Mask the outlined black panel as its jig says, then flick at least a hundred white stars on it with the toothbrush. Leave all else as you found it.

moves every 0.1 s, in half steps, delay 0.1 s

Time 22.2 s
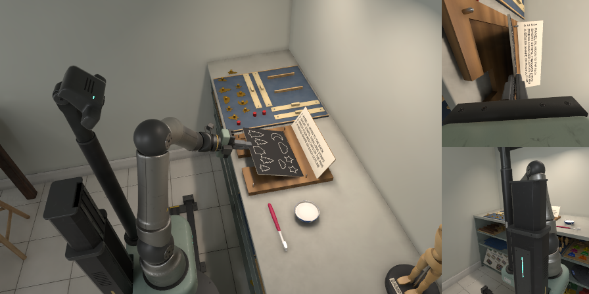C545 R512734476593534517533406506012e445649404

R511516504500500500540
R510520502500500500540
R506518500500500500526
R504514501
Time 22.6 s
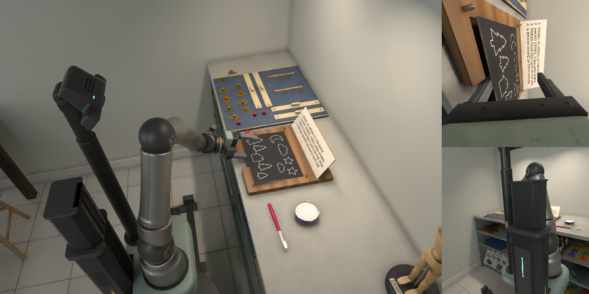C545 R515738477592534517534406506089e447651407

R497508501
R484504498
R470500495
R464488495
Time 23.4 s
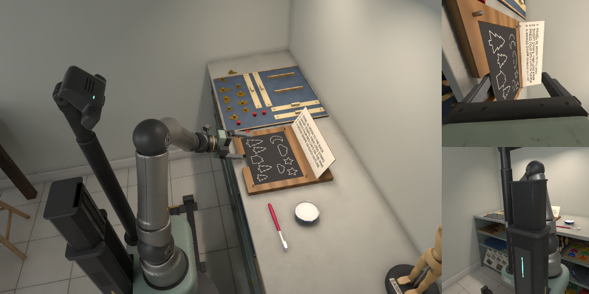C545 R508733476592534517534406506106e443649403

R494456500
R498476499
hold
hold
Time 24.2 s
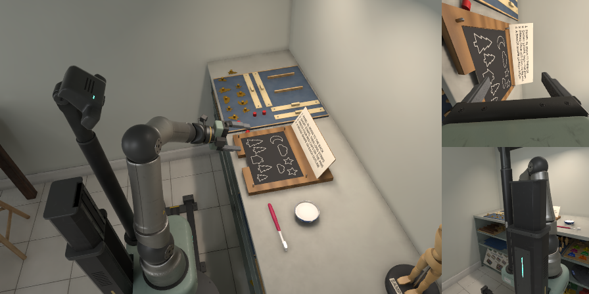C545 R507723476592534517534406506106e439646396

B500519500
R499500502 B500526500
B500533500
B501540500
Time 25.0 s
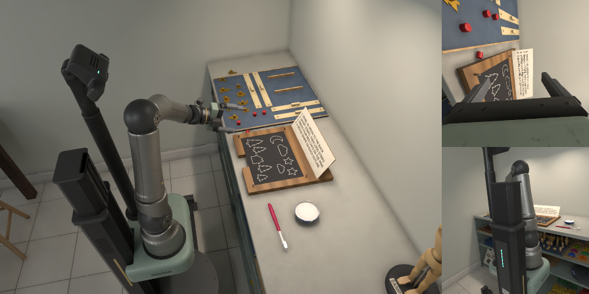C545 R501723509592534517534406506106e433646429

B500563500
B500566500
B501568500
B501569500
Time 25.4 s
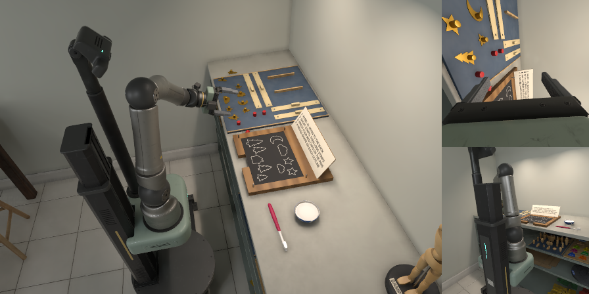C545 R496723534592534517534406506106e430646451

B500570499
B500569499
B500567500
B500564500
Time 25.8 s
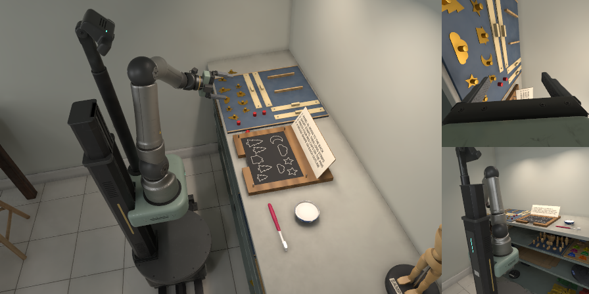C545 R491723568592534517534406506106e423646489

B500562500
B501558500
B501553500
B499548500
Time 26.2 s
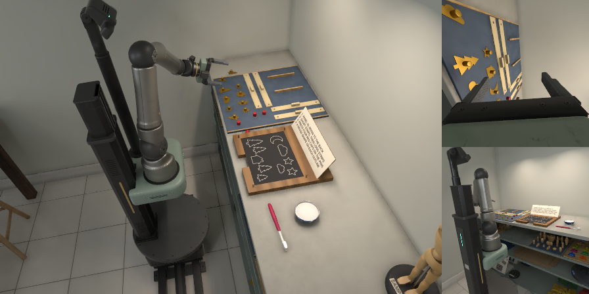C545 R486723594592534517534406506106e419647515

B500542500
B501536500
B500529500
B500522500
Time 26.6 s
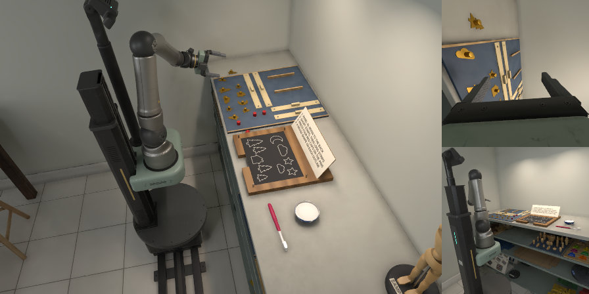C545 R484723609593534517534406506106e416647528

B500512500
hold
hold
hold
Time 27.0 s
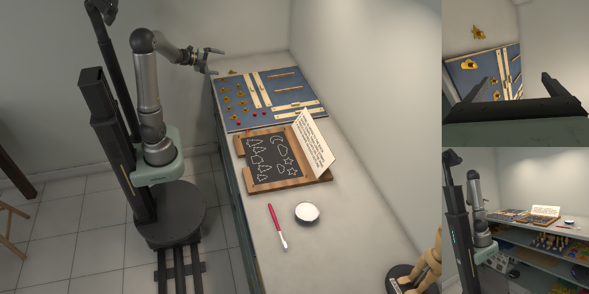C545 R483723614593534517534406506106e415647534

hold
R503500497500500500460
R518500486500500500460
R537500471501504503460
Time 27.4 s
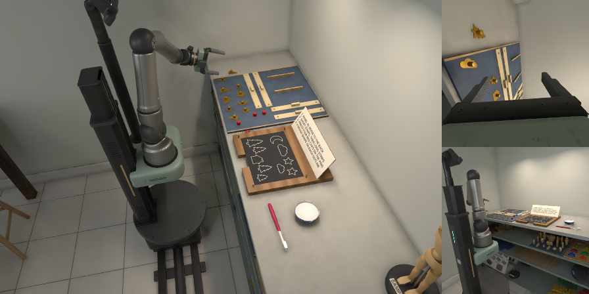C545 R484723613592534517534406506091e415646534

R548502458507512509461
R553504452513520518500
R559504447514526520500
R559504447516526521500
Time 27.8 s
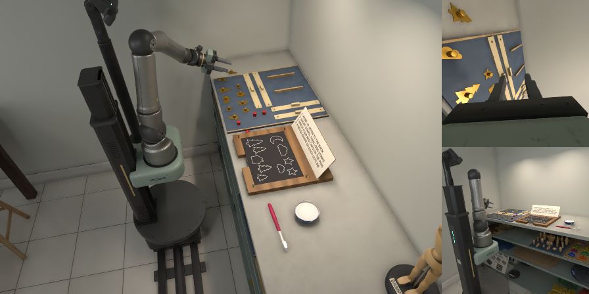C545 R496723602590543507544410493037e416646530

R559504447516526521500
R556502449514526520500
R556504449513526522500
R556504449515526523500
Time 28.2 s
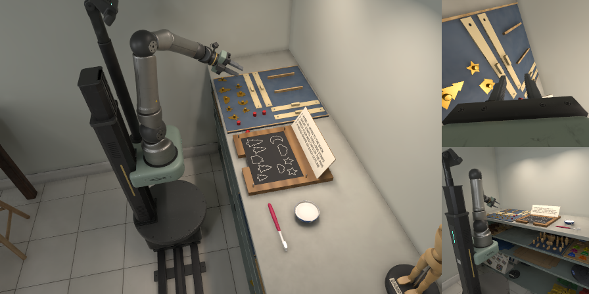C545 R508724592583556496553419476037e417646528

R556506449516526521500
R556506449514526520500
R555504450514526520500
R557504451516526521500
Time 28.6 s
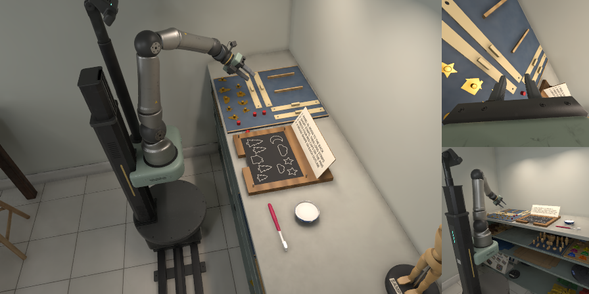C545 R520725580571570488559432456037e421646528

R555504450516524521500
R555504450514524520500
R555502450514526520500
R555504450513526522500
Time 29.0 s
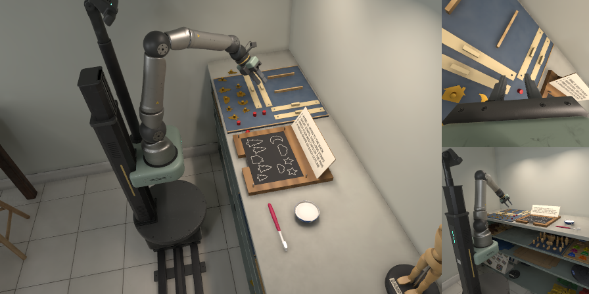C545 R534726568554583484557450435037e432648529

R553504452514526520500
R555504452516526521500
R555504452516526521500
R555504452514526520500
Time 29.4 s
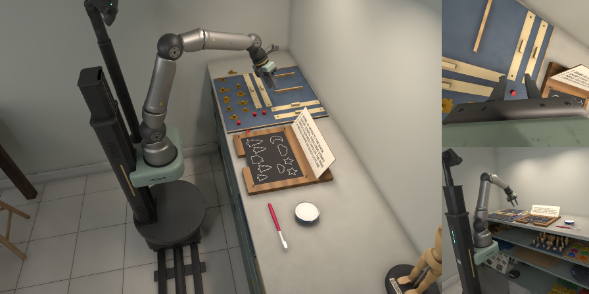C545 R545727558538591484551466421037e441652530

R555504452514526520500
R557506451514526520500
R553514456514526520500
R544520463516524521500
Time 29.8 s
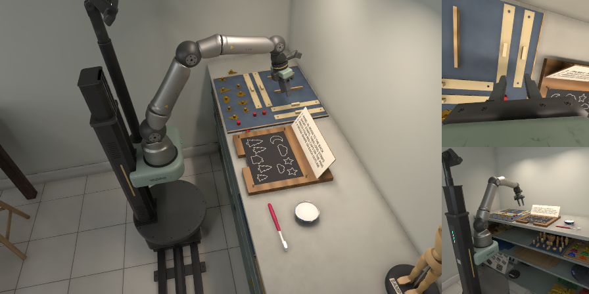C545 R557728547520597489537482409037e457660529

R532528472516524521500
R522534481513524518500
R512534492510520514500
R503528497507514511500
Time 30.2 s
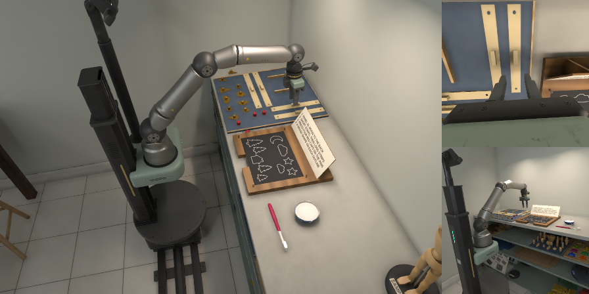C545 R564735542502600498520498402037e474672526

R501516498
hold
hold
hold
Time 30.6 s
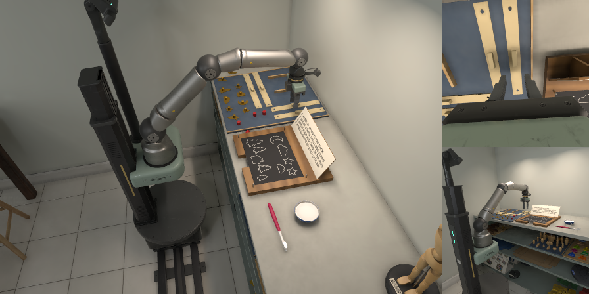C545 R564737542500600500517500402037e475674526

R512518502
R526538504
R532548506502500501500
R530544505
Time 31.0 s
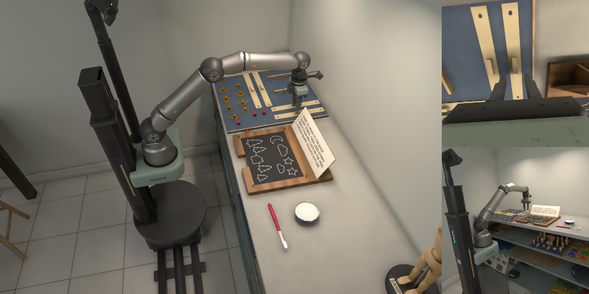C545 R569744542500600500518500402037e480679526

R520540503
R507534503
R502518501
hold
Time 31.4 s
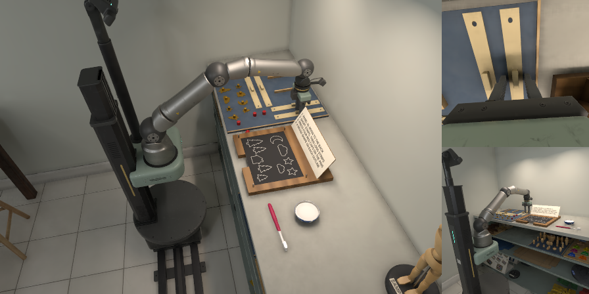C545 R571751543500600500518500402037e483683527

hold
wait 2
R500500500500500500464
hold
hold
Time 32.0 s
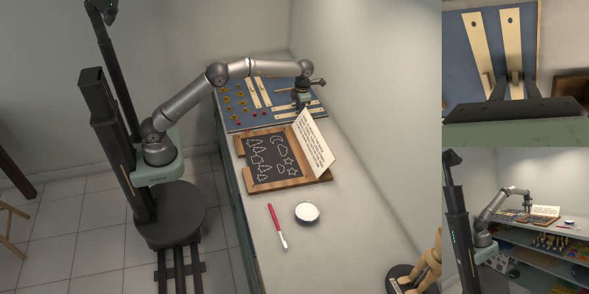C545 R571751543500600500518500402022e483683527

hold
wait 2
R496488499
R493468497
R473452492
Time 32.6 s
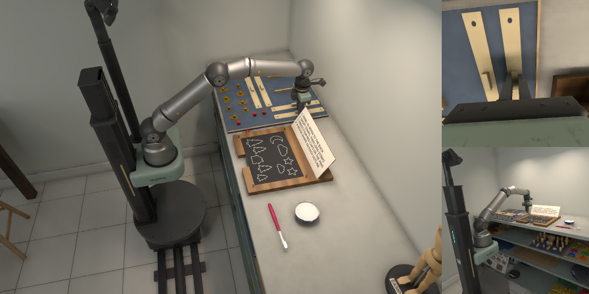C545 R571749543500600500518500402011e482682526

R446450484
R422460475
R411480470
R406492466
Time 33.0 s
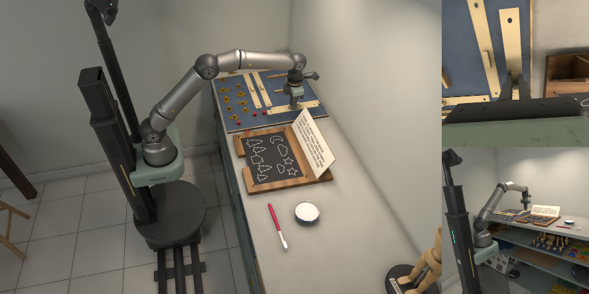C545 R558740538500600500518500402011e467666523

R405498462
R412500451
R423500439
R439500423
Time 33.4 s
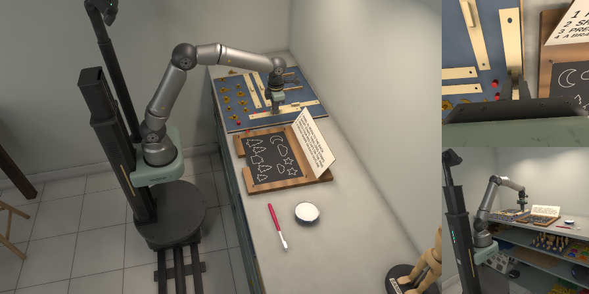C545 R537740529500600500518500402011e449654518

R456498413
R476500405
R491500400
R502500398
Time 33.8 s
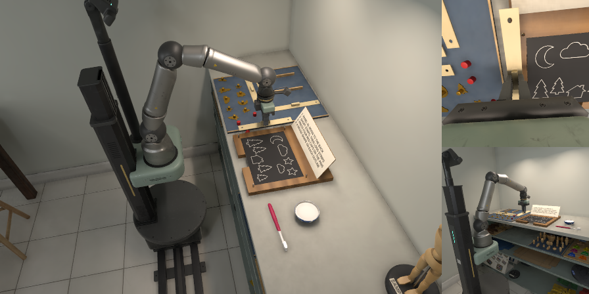C545 R529739512500600501518501402011e444651514

R511500399
R514500401
R514498401
R514500401
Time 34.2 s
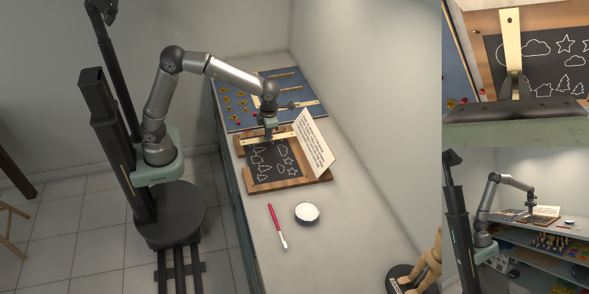C545 R531740489500600501518501402011e447653507

R515500399
R514500401
R514500401
R514502401
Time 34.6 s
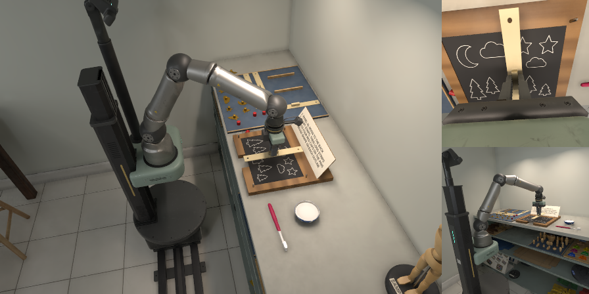C545 R534739464500600501518501402011e455659497

R513502404
R512504419
R509508437
R506508462
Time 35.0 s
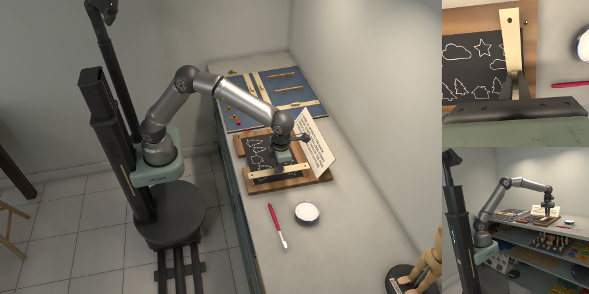C545 R537740446500600501518501402011e460664490

hold
hold
hold
R500500500
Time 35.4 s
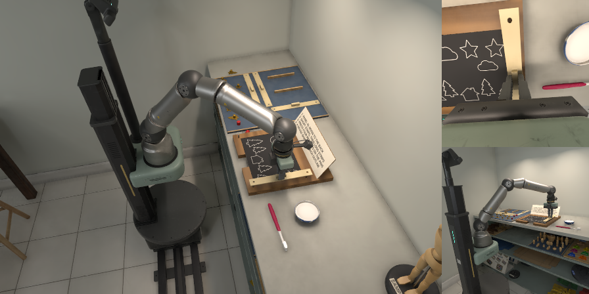C545 R538741441500600500518500402011e462666487

R498504499
R499514497
R501520498
R501520498
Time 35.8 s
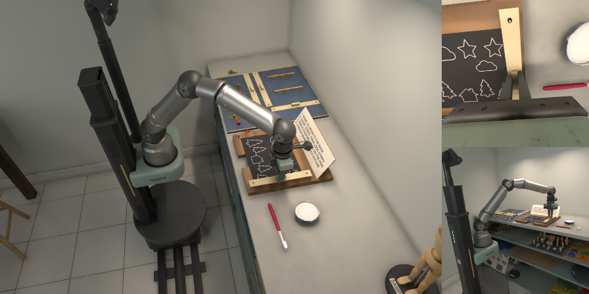C545 R537743440500600500517500402011e462666487

R500518500
R500522500
R500516500
hold
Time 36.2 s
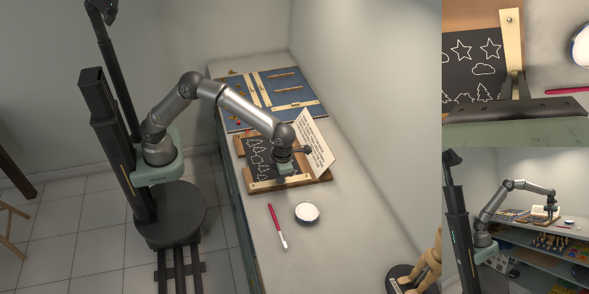C545 R537747440500600500517500402011e463667487

hold
R500500500498500499525
hold
hold
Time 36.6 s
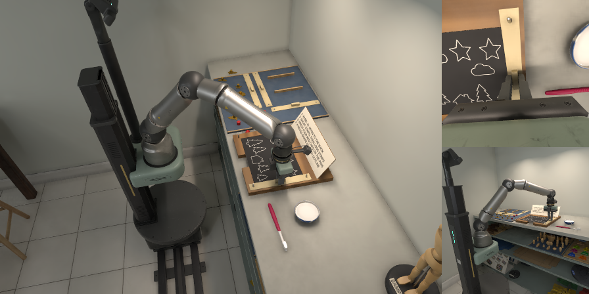C545 R537748440500600499517499402036e463667487

hold
R500496500
R502478507
R504460519
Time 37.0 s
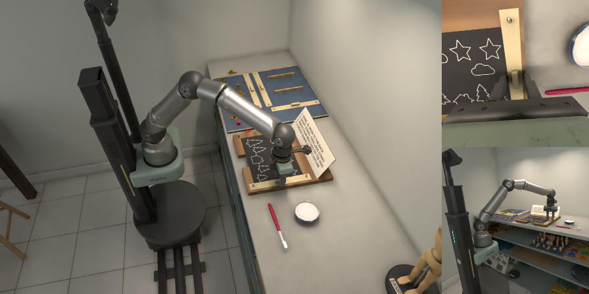C545 R538746441500600500517500402036e463666488

R509456544
R515462572
R519478591
R519490597
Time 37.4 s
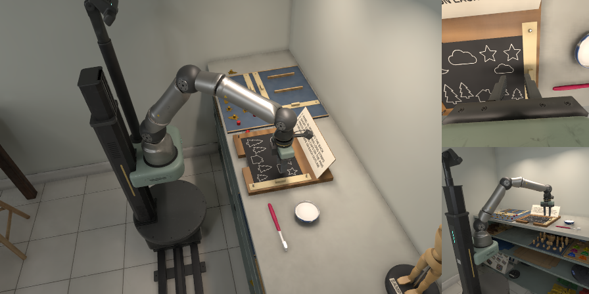C545 R540738453500600499517499402036e461663492

R520498600
R522500600
R521502598
R521500598
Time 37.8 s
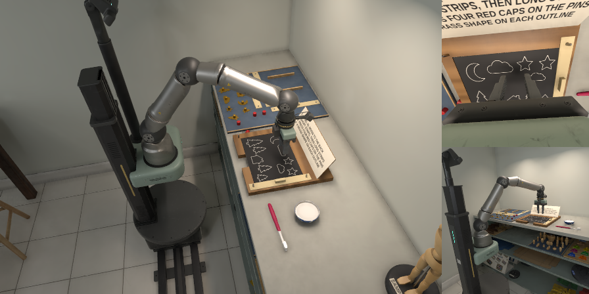C545 R545738478500600499517499402036e460661503

R521498598
R520500600
R520500600
R521500598
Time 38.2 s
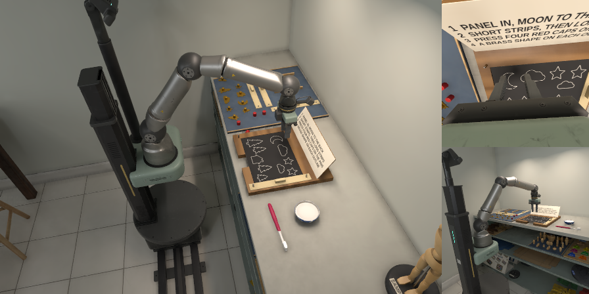C545 R549738497500600499517499402036e461661509

R521500598
R520502600
R520500600
R521500598
